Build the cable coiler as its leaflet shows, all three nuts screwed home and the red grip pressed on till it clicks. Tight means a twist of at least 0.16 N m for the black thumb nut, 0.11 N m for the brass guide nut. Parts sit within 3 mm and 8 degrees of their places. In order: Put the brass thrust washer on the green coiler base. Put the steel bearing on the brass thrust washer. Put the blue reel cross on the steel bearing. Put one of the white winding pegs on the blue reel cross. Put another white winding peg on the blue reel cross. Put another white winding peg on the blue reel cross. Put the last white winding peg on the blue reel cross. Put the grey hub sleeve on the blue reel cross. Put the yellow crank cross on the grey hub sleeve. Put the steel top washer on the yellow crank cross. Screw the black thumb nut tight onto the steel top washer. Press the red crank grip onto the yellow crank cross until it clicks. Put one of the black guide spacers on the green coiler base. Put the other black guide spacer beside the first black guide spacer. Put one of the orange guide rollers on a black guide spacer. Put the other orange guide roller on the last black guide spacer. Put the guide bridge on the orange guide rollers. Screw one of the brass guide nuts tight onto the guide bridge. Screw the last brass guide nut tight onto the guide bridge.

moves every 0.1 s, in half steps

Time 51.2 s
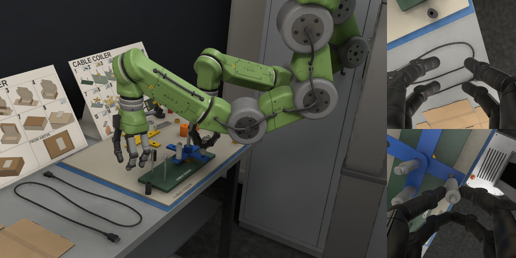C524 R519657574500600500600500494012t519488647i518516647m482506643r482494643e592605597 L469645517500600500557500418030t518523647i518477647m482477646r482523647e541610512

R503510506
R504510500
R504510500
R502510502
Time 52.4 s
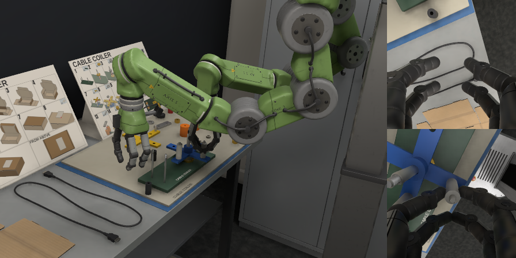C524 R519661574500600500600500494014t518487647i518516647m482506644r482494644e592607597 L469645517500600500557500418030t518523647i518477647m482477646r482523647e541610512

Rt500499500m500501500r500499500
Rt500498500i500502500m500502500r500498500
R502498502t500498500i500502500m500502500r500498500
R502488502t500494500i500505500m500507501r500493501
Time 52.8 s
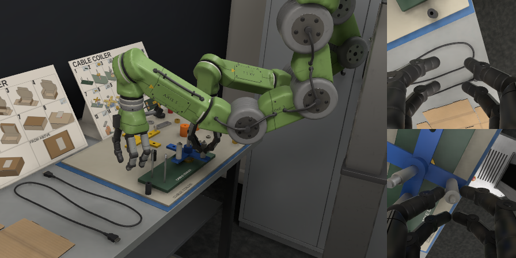C524 R519661575500600500600500494019t518484647i518519647m482509644r482491644e592607597 L469645517500600500557500418030t518523647i518477647m482477646r482523647e541610513

R502474502t500493500i500506500m500512502r500488502
R501452508500502500500i500504500m500512502r500489502
R499436522500506500500i500501500r500492502
R491434556500516500500m500505501r500495501e491476507
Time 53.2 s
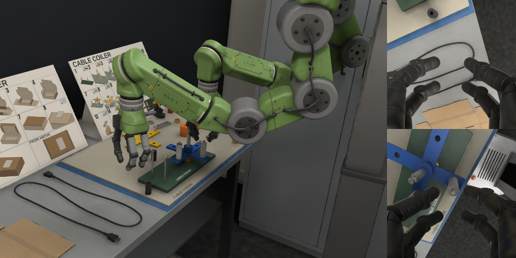C524 R518650578499600500599501490030t518478647i518523647m482521646r482480646e592603597 L470645517500600500557500418030t518523647i518477647m482477646r482523647e541610512

R487444590502528500500e488488514
R489474610502536500500e490500517
R494506620500538498500e496510521
R505524622500538498500e502510520
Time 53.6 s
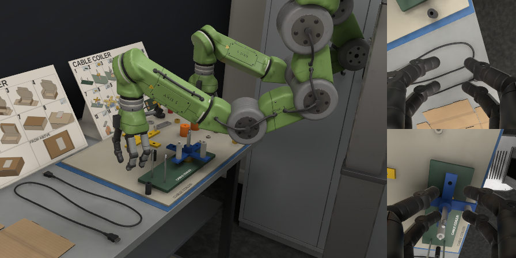C524 R516646602500600499593500464029t518477647i518523647m482522646r482478646e591603601 L469645517500600500557500418030t518523647i518477647m482477646r482523647e541610512

R513528619502540500500
R522532618502540500500
R528532615502538500500
R538532614504538500500
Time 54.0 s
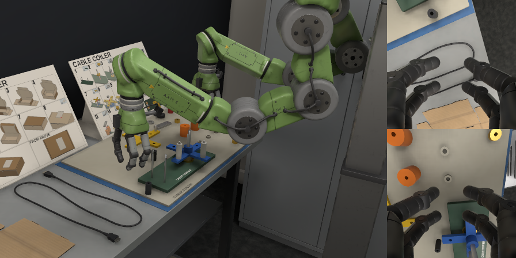C524 R521653628500600499579499439029t518477647i518523647m482522646r482478646e592606605 L470645517500600500557500418030t518523647i518477647m482477646r482523647e541610512

R544532610504538500500
R544530593502534500500
R539526576502528500500
R530518551502518500500
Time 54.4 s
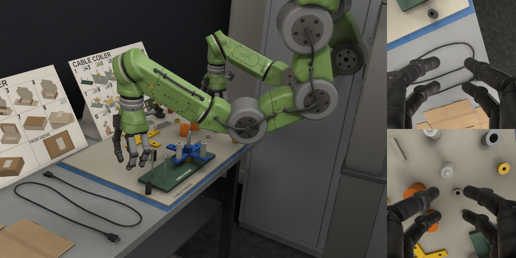C524 R529659646500600499563499422029t518477647i518523647m482522646r482477646e595610608 L470645517500600500557500418030t518523647i518477647m482477646r482523647e541610512

R520512530502510500500
R512506513502506500500
hold
hold
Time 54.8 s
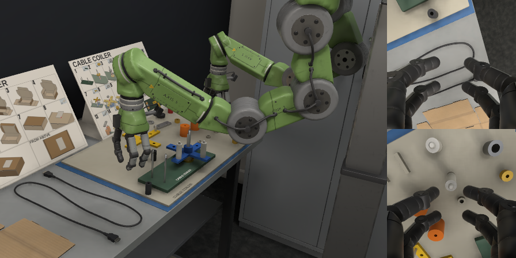C524 R531660649500600500560500420029t518477647i518523647m482522646r482477646e595610608 L470645517500600500557500418030t518523647i518477647m482477646r482523647e541610512

hold
R500512500
R500524500
R502534500
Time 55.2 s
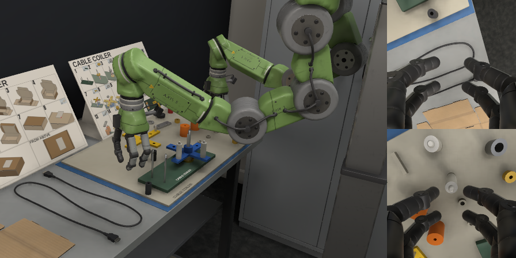C524 R531664649500600500560500420029t518477647i518523647m482522646r482477646e595612608 L470645517500600500557500418030t518523647i518477647m482477646r482523647e541610512

R502538500
R502530500
R502518500
R504508500
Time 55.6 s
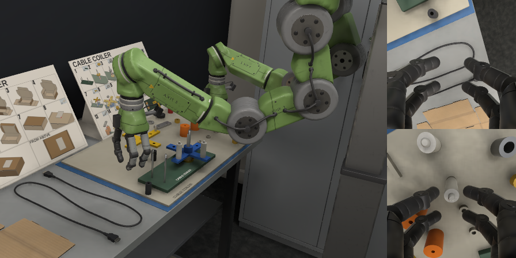C524 R531670649500600500560500420029t518477647i518523647m482522646r482477646e596614608 L470645517500600500557500418030t518523647i518477647m482477646r482523647e541610512

R502502500
hold
hold
Rt500504500i500497500m500498501r500502501
Rt500509500i500491500m500493501r500508501
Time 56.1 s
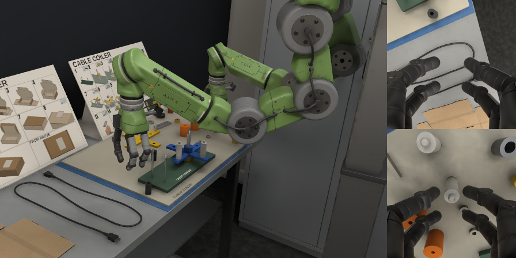C524 R531670649500600500560500420026t518480647i518521647m482522647r482478647e596614608 L470645517500600500557500418030t518523647i518477647m482477646r482523647e541610512

Rt500506500i500494500m500494500r500506500
Rt500505498i500492498m500492498r500508498
Rt500510496i500486495m500486495r500514495
Rt500514494i500480492m500482492r500518492
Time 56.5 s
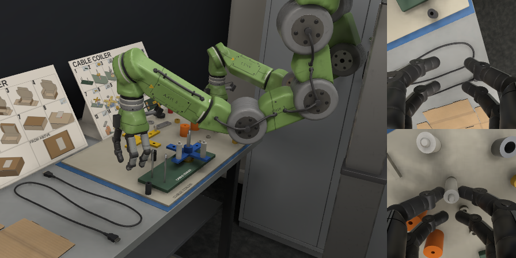C524 R531670649500600500560500420013t518486646i518515646m482509644r482491644e596614608 L470645517500600500557500418030t518523647i518477647m482477646r482523647e541610512

Ri500482493m500486494
Rr500508496
hold
hold
R502492500
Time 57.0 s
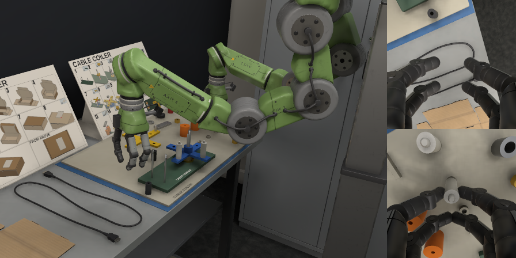C524 R531670649500600500560500420013t518486646i518515646m482506642r482494642e596614608 L470645517500600500557500418030t518523647i518477647m482477646r482523647e541610512

R502486500
R502478500
R502472498
R495470495
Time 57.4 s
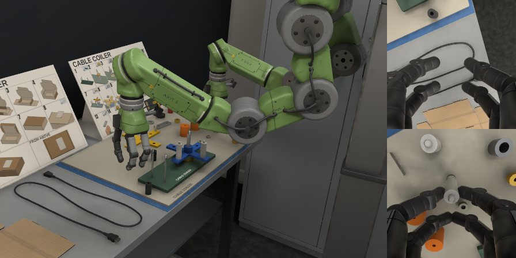C524 R531666649500600500560500420012t518486646i518515646m482506642r482494642e596613608 L470645517500600500557500418030t518523647i518477647m482477646r482523647e541610512

R484470488
R458474467e476480505
R433476448500502500500e462482505
R423482433e454490502
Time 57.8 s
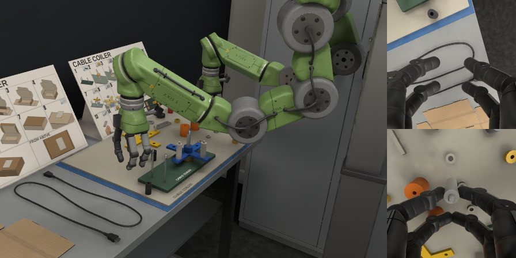C524 R522660642500600500559500420012t518486646i518515646m482506642r482494642e590609609 L470645517500600500557500418030t518523647i518477647m482477646r482523647e541610512

R422488421e449500498 Le500498500
R425490412498502502500e449500492 Le500494500
R431492410
R438492405500502502500
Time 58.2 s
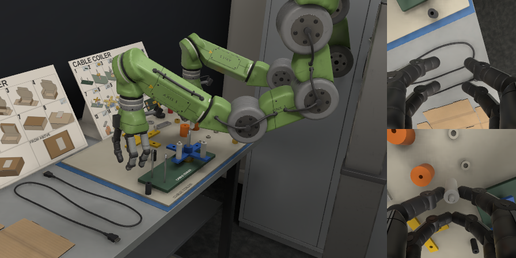C524 R505658624500600500558500419012t518486646i518515646m482506642r482494642e579609607 L469645517500600500557500418030t518523647i518477647m482477646r482523647e541610512

R445492400
R451492397498502502500
R457494396
R467494407498502500500
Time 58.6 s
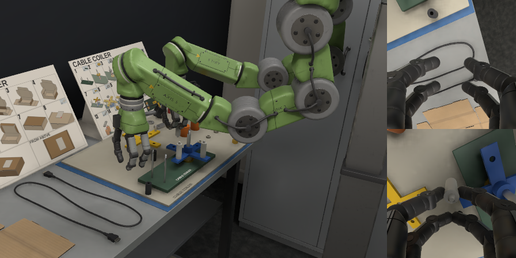C524 R493657602500600501557501418012t518486646i518515646m482506642r482494642e569608601 L469645517500600500557500418030t518523647i518477647m482477646r482523647e541610512

R476494422498502500500
R486496447
R492498469
R498498486
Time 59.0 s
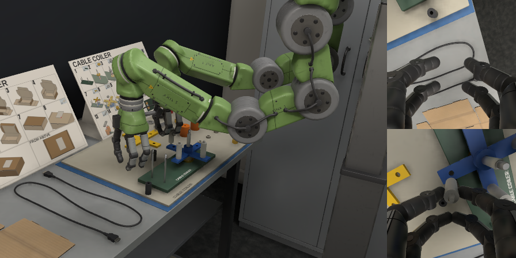C524 R489656589501600501557500418012t518486646i518515646m482506642r482494642e565606597 L469645517500600500557500418030t518523647i518477647m482477646r482523647e541610512

hold
hold
hold
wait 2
R502498504
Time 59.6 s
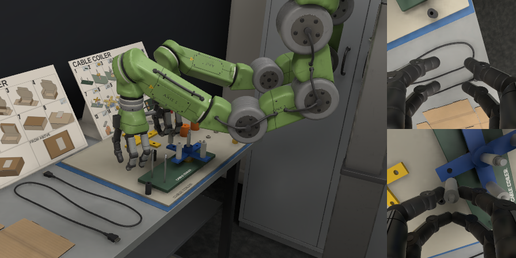C524 R489656588500600500557500418012t518486646i518515646m482506642r482494642e565607597 L469645517500600500557500418030t518523647i518477647m482477646r482523647e541610512

hold
hold
hold
R515504510
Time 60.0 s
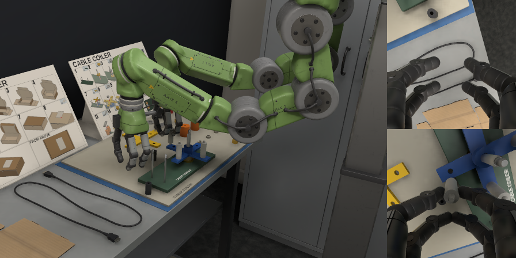C524 R489656589500600500557500418012t518486646i518515646m482506642r482494642e565606597 L469645517500600500557500418030t518523647i518477647m482477646r482523647e541610512

R524508517
R518508514
R507508505i500482492
R502512502
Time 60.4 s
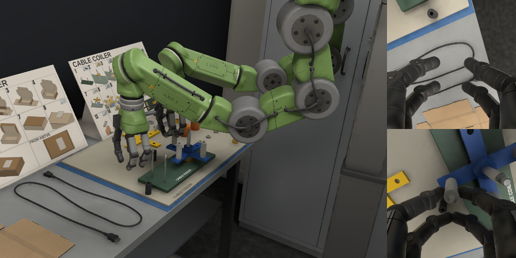C524 R492659591500600500557500418012t518486646i518515646m482506642r482494642e568608598 L470645517500600500557500418030t518523647i518477647m482477646r482523647e541610512

R502510500
R502510500
R502510500
R502506502
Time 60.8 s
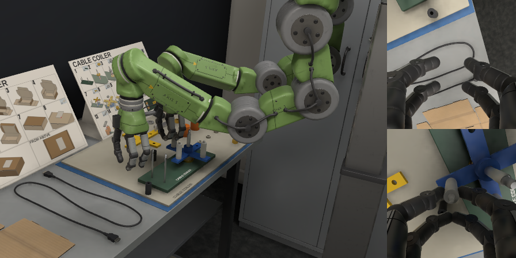C524 R492661591500600500557500418012t518486646i518515646m482506642r482494642e568609598 L469645517500600500557500418030t518523647i518477647m482477646r482523647e541610512

R504502502
hold
hold
hold
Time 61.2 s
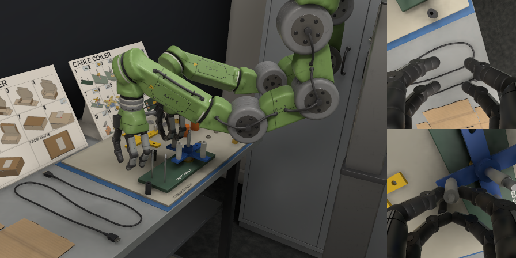C524 R492661591500600500557500418012t518486646i518514646m482506642r482494642e568610598 L469645517500600500557500418030t518523647i518477647m482477646r482523647e541610512

R502500500500502500500t500507497i500490496m500496498r500504498
Rt500501500i500499500m500499500r500501500
Rt500499500i500501500m500501500r500499500
Rt500498500i500501500m500502500r500499500
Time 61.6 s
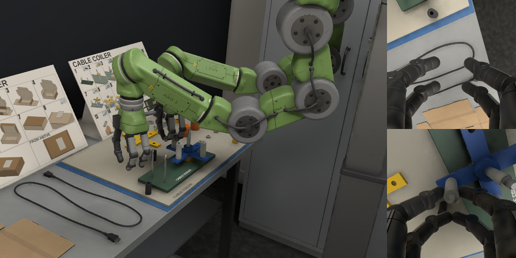C524 R492662591500600500556500417016t518484646i518516646m482507643r482493643e568610598 L469645517500600500557500418030t518523647i518477647m482477646r482523647e541610512

Rt500498500i500502500m500502500r500498500
R502498502t500498500i500502500m500503500r500497500
R502488502t500494500i500506500m500509502r500490502
R502476502m500511503r500488503
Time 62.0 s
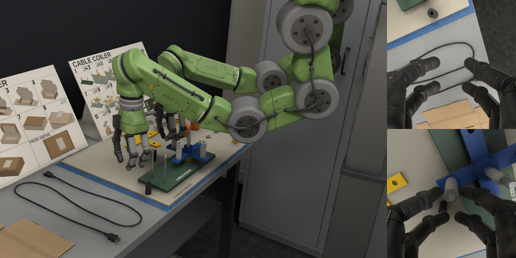C524 R492660591500600500556500417024t518480646i518520646m482513644r482487644e568609598 L469645517500600500557500418030t518523647i518477647m482477646r482523647e541610512

R503456506m500510503r500489503
R506442515500504500500m500507502
R512444547500516500500m500504501r500496501
R518458580500526500500
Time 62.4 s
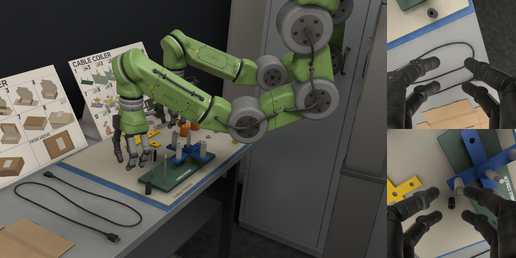C524 R493649598499600500549500413029t518478646i518523646m482521646r482478646e568605600 L469645517500600500557500418030t518523647i518477647m482477646r482523647e541610512

R524482600500532500500m500502500
R531502605500534500500
R537510604500536498500
R542510600500536498500e526502529
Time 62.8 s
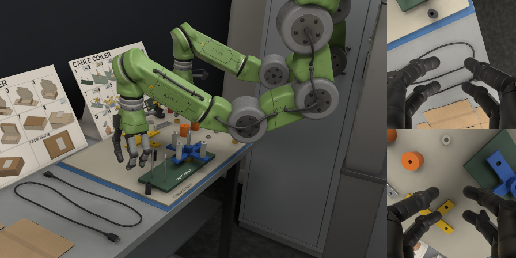C524 R500649621500600499525499403029t518477646i518523646m482523646r482478646e573606607 L469645517500600500557500418030t518523647i518477647m482477646r482523647e541610512

R548510597502536500500
R552510594502536500500
R560512591502538500500
R563510587502538500500
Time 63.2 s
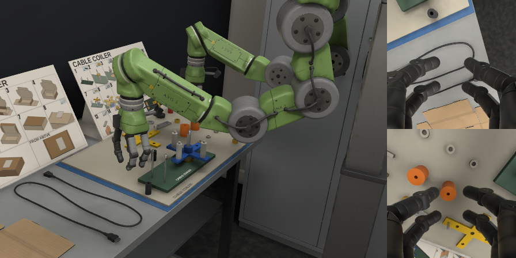C524 R512652641499600500496500400029t518477646i518523646m482523646r482478646e580608612 L470645517500600500557500418030t518523647i518477647m482477646r482523647e541610512

R569510584502538498500
R572512580502538498500
R575512573502538500500
R577514567500536500500
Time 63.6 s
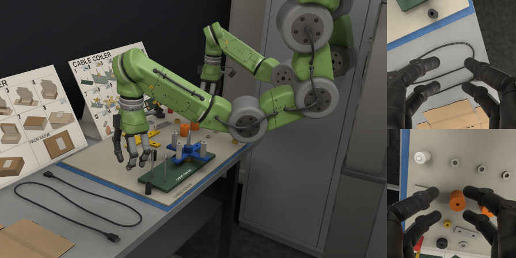C524 R528654659499600500468499405029t518477646i518523646m482523646r482478646e587611614 L470645517500600500557500418030t518523647i518477647m482477646r482523647e541610512

R569520554500532498500
R557528539502526498500
R537526526502516500500
R520520512502508500500
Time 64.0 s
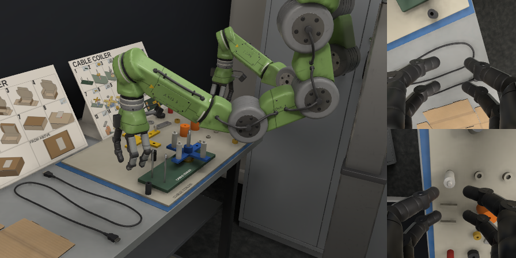C524 R538660667499600500453499412029t518477646i518523646m482523646r482478646e592614615 L470645517500600500557500418030t518523647i518477647m482477646r482523647e541610512

R509510505502504498500
hold
R502498498500500500500
hold
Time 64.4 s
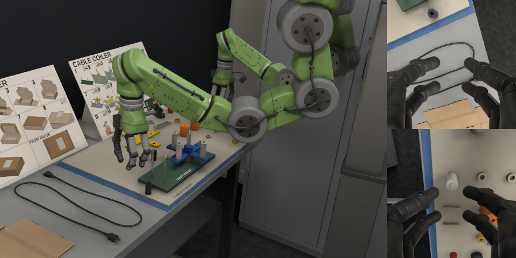C524 R539661667500600500452500412029t518477646i518523646m482523646r482478646e593614614 L469645517500600500557500418030t518523647i518477647m482477646r482523647e541610512

R502500500
R502510500
R502522498
R502534498
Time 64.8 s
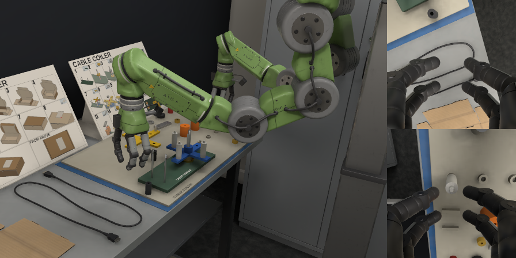C524 R539664667500600500452500412029t518477646i518523646m482523646r482478646e593616614 L470645517500600500557500418030t518523647i518477647m482477646r482523647e541610512

R500538500
R500528500
R502518500
hold
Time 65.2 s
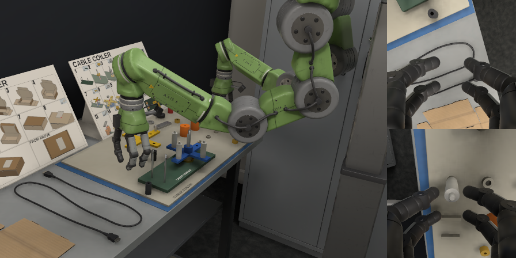C524 R538670667500600500452500412029t518477646i518523646m482523646r482478646e593618614 L470645517500600500557500418030t518523647i518477647m482477646r482523647e541610512

hold
R502498498
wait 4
R502500498
hold
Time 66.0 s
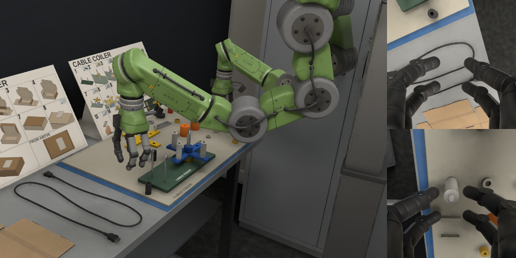C524 R538670667500600500452500412029t518477646i518523646m482523646r482478646e594618614 L470645517500600500557500418030t518523647i518477647m482477646r482523647e541610512

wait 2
Rt500505500i500495500m500495500r500505500
Rt500511500i500489500m500489500r500511500
Ri500489500m500489500
Rt500503499i500494498m500495498r500506498
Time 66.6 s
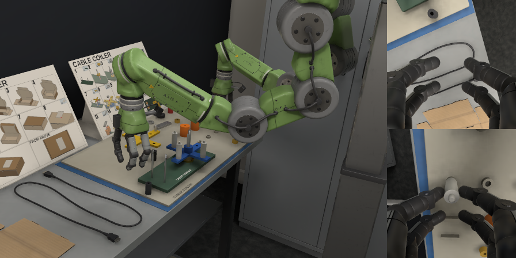C524 R538670667500600500452500412015t518485647i518516647m482515647r482486647e594618614 L470645517500600500557500418030t518523647i518477647m482477646r482523647e541610512

Rt500506497i500489495m500491496r500509496
Rt500511494i500483492m500487493r500514493
hold
Rt500513495i500484493m500491496r500509496
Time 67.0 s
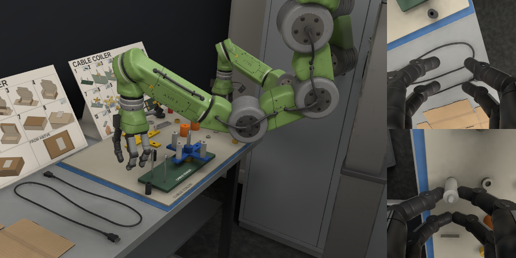C524 R538670667500600500452500412013t518486646i518514646m482507642r482495643e594618614 L470645517500600500557500418030t518523647i518477647m482477646r482523647e541610512

Ri500483493m500492497
hold
hold
R502492500
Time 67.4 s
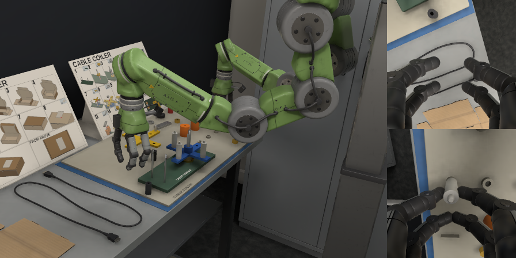C524 R538670667500600500452500412012t518486646i518514646m482506643r482495643e594618614 L470645517500600500557500418030t518523647i518477647m482477646r482523647e541610512

R502486500
R502478498
R500472498
R495470493500502500500
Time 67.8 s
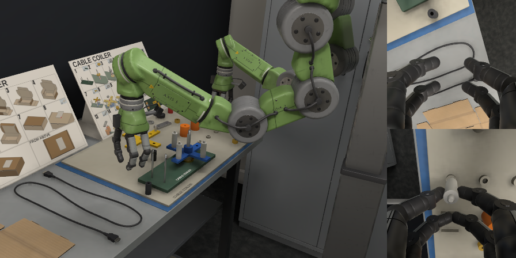C524 R538666667500600500452500412012t518486646i518514646m482506643r482495643e593617614 L470645517500600500557500418030t518523647i518477647m482477646r482523647e541610512

R490472485500506500500
R471474461500514500500
R452474439500520500500
R444482422498524500500
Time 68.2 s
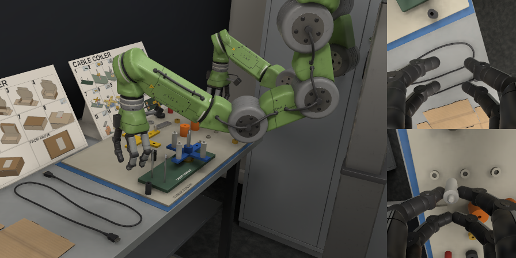C524 R532660659500600501443501418012t518486646i518514646m482506643r482495643e592616613 L470645517500600500557500418030t518523647i518477647m482477646r482523647e541610512

R445490414498528500500
R449494410500528500500e486500484
R454492407500528500500e488498483
R462492402498528502500
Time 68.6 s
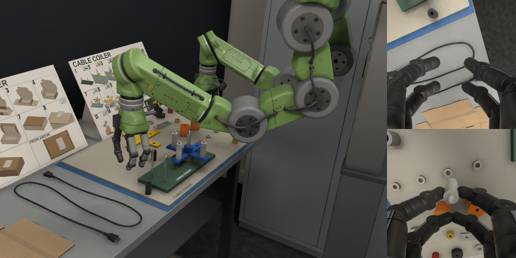C524 R520658639501600501427501431012t518486646i518514646m482506643r482495643e588616609 L469645517500600500557500418030t518523647i518477647m482477646r482523647e541609512

R468492399498528502500
R473492398498528500500
R478494400498528500500
R485496411498524500500
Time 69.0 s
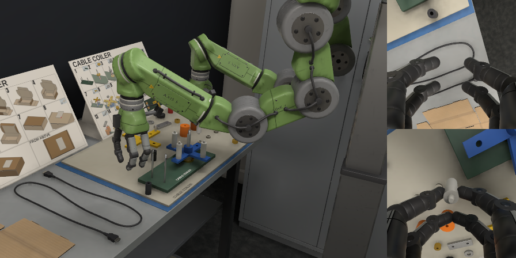C524 R514657617501600501414501448012t518486646i518514646m482506643r482495643e586617605 L470645517500600500557500418030t518523647i518477647m482477646r482523647e541610512

R491494429498520502500e494498487
R498496450496514502500e499494490
R500498470496508500500e497498494
R503498488498504500500e496500498
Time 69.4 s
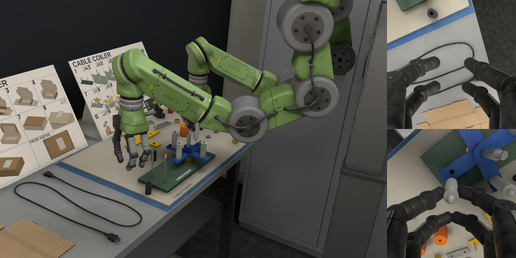C524 R512656605500600500409500458012t518486646i518514646m482506643r482495643e586617602 L470646517500600500557500418030t518523647i518477647m482477646r482523647e541609512

Re498500500
hold
hold
hold
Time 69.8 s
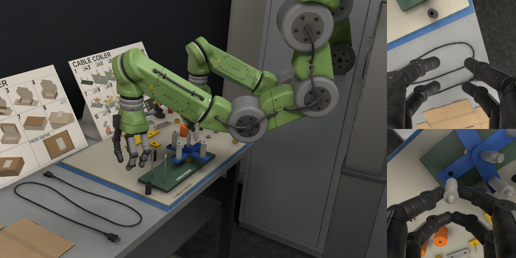C524 R512656605500600500409500459012t518486646i518514646m482506643r482495643e586617602 L469645517500600500557500418030t518523647i518477647m482477646r482523647e541609512

R507504491
R512508482
R509510489
R504510498
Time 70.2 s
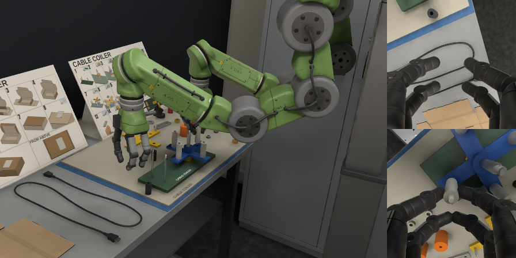C524 R513658602500600500409500459012t518486646i518514646m482506643r482495643e587618602 L470645517500600500557500418030t518523647i518477647m482477646r482523647e541609512

R502510500
R502510500
R502510500
R502510500
